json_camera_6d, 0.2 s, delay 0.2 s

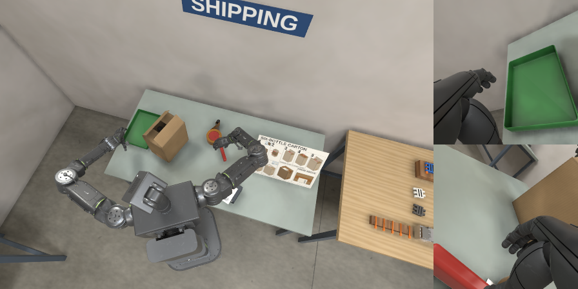R 26 23 1671, -14 33 94, -96 17 -20, 53, tips 13 6 104, 17 72 106, 3 72 105, -10 73 102, -23 74 92. L -564 -26 1569, 10 38 92, 15 91 -39, 81, tips 13 31 89, 18 -110 90, 3 -111 91, -11 -111 87, -26 -106 69. Base. Camera 2370, 0 -40 -91
{"right": {"position": [0.026, 0.023, 1.671], "rotation": [0.224, 0.930, -0.292, -0.965, 0.169, -0.202], "gripper": 0.053, "thumb": [0.013, 0.006, 0.104], "index": [0.017, 0.072, 0.106], "middle": [0.003, 0.072, 0.105], "ring": [-0.010, 0.073, 0.102], "little": [-0.023, 0.074, 0.092]}, "left": {"position": [-0.564, -0.026, 1.569], "rotation": [0.983, -0.179, -0.035, 0.151, 0.907, -0.394], "gripper": 0.081, "thumb": [0.013, 0.031, 0.089], "index": [0.018, -0.110, 0.090], "middle": [0.003, -0.111, 0.091], "ring": [-0.011, -0.111, 0.087], "little": [-0.026, -0.106, 0.069]}, "base": [0.000, 0.000, 0.000]}

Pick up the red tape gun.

{"right": {"position": [0.038, 0.024, 1.676], "rotation": [0.265, 0.881, -0.392, -0.964, 0.242, -0.109], "gripper": 0.053, "thumb": [0.013, 0.006, 0.105], "index": [0.017, 0.073, 0.105], "middle": [0.003, 0.073, 0.105], "ring": [-0.010, 0.073, 0.102], "little": [-0.023, 0.073, 0.092]}, "left": {"position": [-0.564, -0.026, 1.569], "rotation": [0.983, -0.179, -0.037, 0.151, 0.907, -0.393], "gripper": 0.081, "thumb": [0.013, 0.031, 0.089], "index": [0.018, -0.110, 0.090], "middle": [0.003, -0.111, 0.091], "ring": [-0.011, -0.111, 0.087], "little": [-0.026, -0.106, 0.069]}, "base": [0.000, 0.000, 0.000]}
